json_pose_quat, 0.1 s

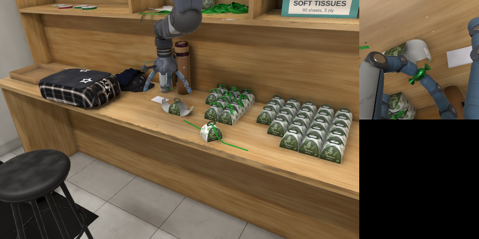R -255 193 90, -1 0 -100, -38 93 0, 12, tips 0 -14 132, 94 0 143, 0 13 131, -95 0 143. Base. Camera 418 -697 547, -50 72 -47, 84 55 -5
{"arm": {"position": [-0.255, 0.193, 0.090], "rotation": [0.003, 0.193, -0.981, -0.001], "gripper": 0.012, "thumb": [0.000, -0.014, 0.132], "index": [0.094, 0.000, 0.143], "middle": [0.000, 0.013, 0.131], "ring": [-0.095, 0.000, 0.143]}, "base": [0.000, 0.000, 0.000]}

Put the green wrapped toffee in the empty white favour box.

{"arm": {"position": [-0.254, 0.194, 0.084], "rotation": [0.004, 0.193, -0.981, -0.001], "gripper": 0.000, "thumb": [0.000, -0.012, 0.131], "middle": [0.000, 0.009, 0.129], "ring": [-0.095, 0.000, 0.142]}}
